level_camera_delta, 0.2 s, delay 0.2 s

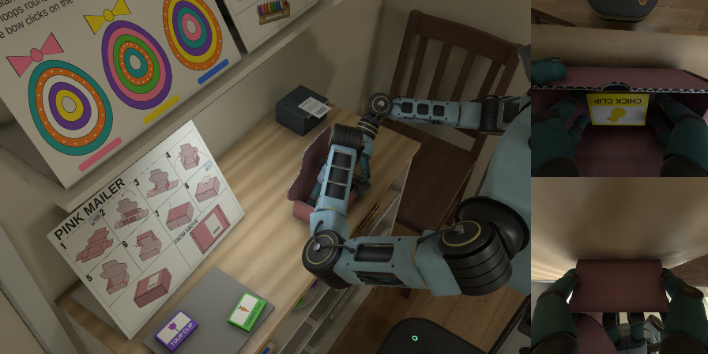R 195 1029 950, -46 57 -67, 82 0 -57, 102, tips 19 -59 132, 19 58 133, -19 59 132, -19 -61 132. L 155 1035 891, -10 99 7, -56 0 -83, 91, tips 19 54 131, 19 -53 131, -19 -53 131, -19 53 131. Base. Camera 1066, 0 73 68, 100 1 0

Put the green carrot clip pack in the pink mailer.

R500503500500500501485t500535503i500446498m500457502r500534504 L499483500501500502501t500501500i500500500m500500500r500500500 B500500500
